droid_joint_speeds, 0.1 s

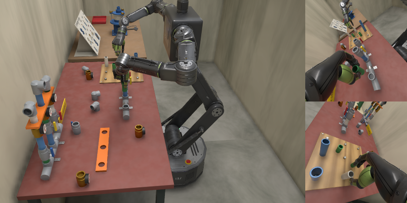R joints 56 84 -75 110 109 -46 -52, 380 -317 893, 0 1 -100, 44 90 1, 43, tips 15 18 124, 24 75 126, 6 76 126, -10 41 66, -22 39 59. L joints 68 82 -72 116 118 -63 -55, 357 269 978, -1 -5 -100, -16 99 -5, 18, tips 15 -32 123, 23 -64 125, 6 -65 125, -10 -43 56, -22 -41 51. Torso joints 441. Base. Camera 351 1478 1702, -10 -82 -57, -99 10 2

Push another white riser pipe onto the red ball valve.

[0.00, 0.00, 0.00, 0.00, 0.00, 0.00, 0.00, 0.55, 0.000, 0.000, 0.000, 0.000, 0.000, 0.000, 0.000, 0.000, 0.000, 0.000, 0.000, 0.000, 0.000, 0.000, 0.000, -0.43, 0.00, -0.23, -0.03, -0.26, 0.67, -0.01, 0.97, 0.000, 0.000, 0.000, 0.000, 0.000, 0.000, 0.000, 0.000, 0.000, 0.000, 0.000, 0.000, 0.000, 0.000, 0.000, 0.000, 0.000, 0.000, 0.00]
